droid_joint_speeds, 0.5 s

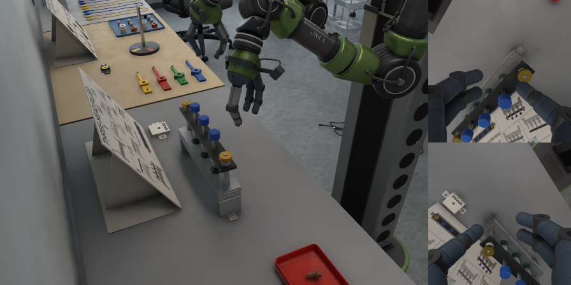R joints -12 -7 135 -29 -98 -144, 417 -207 1082, 0 0 -100, -81 59 0, 39, tips 0 -28 145, 12 28 146, -12 28 147. L joints -22 3 123 -32 -99 -137, 469 123 1072, -1 -1 -100, 83 56 -2, 40, tips 0 29 146, 12 -28 147, -12 -28 146. Torso joints 759. Base. Camera 817 795 1549, -30 -75 -59, -91 40 -5

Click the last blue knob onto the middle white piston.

[0.00, 0.00, 0.00, 0.00, 0.00, 0.00, 0.69, 0.000, 0.000, 0.000, 0.000, 0.000, 0.000, 0.000, 0.000, 0.000, 0.33, -0.22, 0.27, 0.16, 0.11, -0.25, 0.69, 0.000, 0.000, 0.000, 0.000, 0.000, 0.000, 0.000, 0.000, 0.000, 0.000, 0.000, 0.000, 0.000]
